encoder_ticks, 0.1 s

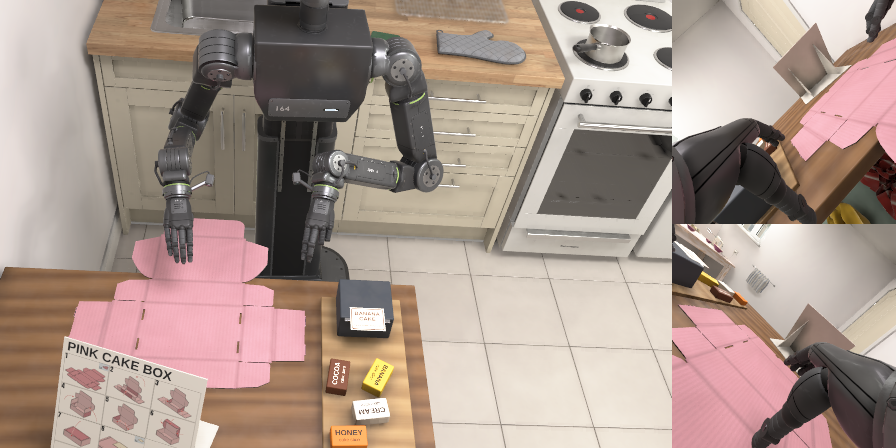R joints -27 15 18 138 30 -55 -7, 393 -284 920, 37 4 -93, 92 10 37, 81, tips 13 -10 103, 18 89 104, 3 90 105, -11 90 102, -24 88 86. L joints 12 23 -60 132 -23 -79 50, 391 -1 921, 36 -9 -93, -90 23 -37, 81, tips 13 11 103, 20 -89 104, 5 -90 105, -8 -34 56, -18 -32 51. Torso joints 769. Base. Camera 1478 -168 2148, -68 14 -72, 9 99 10
1739,2218,2257,3623,2389,1421,1966,81,13,-10,103,18,89,104,3,90,105,-11,90,102,-24,88,86,2183,2306,1362,3553,1783,1147,2619,81,13,11,103,20,-89,104,5,-90,105,-8,-34,56,-18,-32,51,769,0,0,2048

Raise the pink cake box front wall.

1737,2217,2256,3627,2387,1421,1966,81,13,-10,103,18,89,104,3,90,105,-11,90,102,-24,88,86,2181,2310,1363,3557,1783,1148,2620,81,13,10,103,20,-89,104,6,-90,105,-9,-33,56,-18,-32,51,769,27,-44,2027
